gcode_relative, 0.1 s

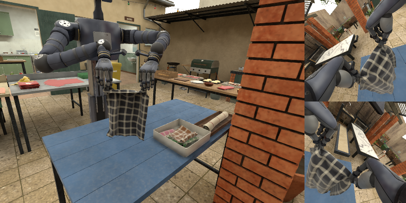R 577 -127 353, 14 -5 -99, 94 -30 14, 0, tips 15 40 125, 21 50 126, 9 52 127, -13 47 122, -28 49 109. L 661 15 352, 7 -12 -99, -57 81 -14, 0, tips 13 -43 123, 21 -48 125, 3 -49 126, -12 -47 122, -28 -49 110. Base. Camera 1284 -370 529, -77 55 -32, 56 82 4

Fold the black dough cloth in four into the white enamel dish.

T1 G91 G1 X-3.3 Y-0.5 Z-8.4
T2 G91 G1 X-3.1 Y-0.1 Z-8.6
